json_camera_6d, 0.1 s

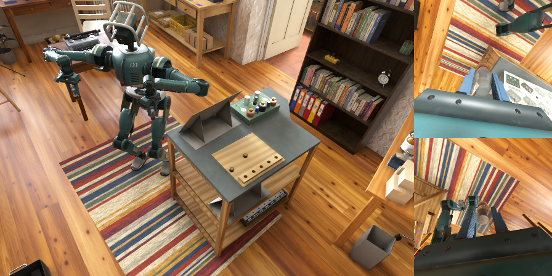R -833 -292 1709, -5 70 71, -98 -17 10, 36. L -322 -151 1607, -5 71 71, 59 -55 59, 36. Base. Camera 1282, 5 -71 -70
{"right": {"position": [-0.833, -0.292, 1.709], "rotation": [-0.189, 0.690, -0.699, -0.981, -0.169, 0.098], "gripper": 0.036}, "left": {"position": [-0.322, -0.151, 1.607], "rotation": [-0.806, -0.447, 0.390, 0.591, -0.550, 0.590], "gripper": 0.036}, "base": [0.000, 0.000, 0.000]}

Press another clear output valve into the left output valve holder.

{"right": {"position": [-0.832, -0.294, 1.709], "rotation": [-0.189, 0.688, -0.701, -0.981, -0.170, 0.098], "gripper": 0.029}, "left": {"position": [-0.321, -0.152, 1.607], "rotation": [-0.806, -0.447, 0.389, 0.590, -0.549, 0.592], "gripper": 0.029}, "base": [-0.016, 0.009, -0.007]}
